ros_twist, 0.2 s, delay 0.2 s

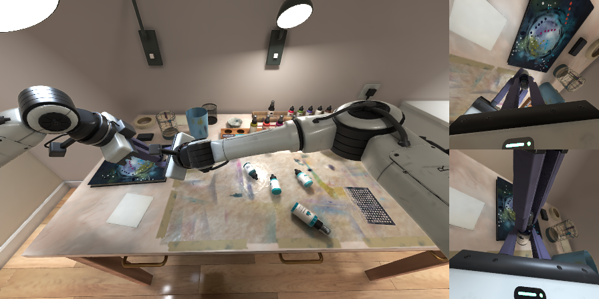R 536 210 78, 51 66 -55, 83 -21 52, 32. L 512 219 119, 46 -23 -86, 77 59 26, 22. Base. Head -2 42. Camera 154 -3 459, 74 -2 -67, -3 -100 0

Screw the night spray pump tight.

right_twist: {linear: {x: 0.000, y: 0.000, z: 0.000}, angular: {x: 0.00, y: 0.00, z: 0.00}}
right_gripper: {position: 0.025}
left_twist: {linear: {x: 0.000, y: -0.005, z: 0.000}, angular: {x: 0.64, y: -0.32, z: -1.17}}
left_gripper: {position: 0.017}
cmd_vel: {linear: {x: 0.000, y: 0.000}, angular: {z: 0.00}}
head: {pan: 0.00, tilt: 0.00}
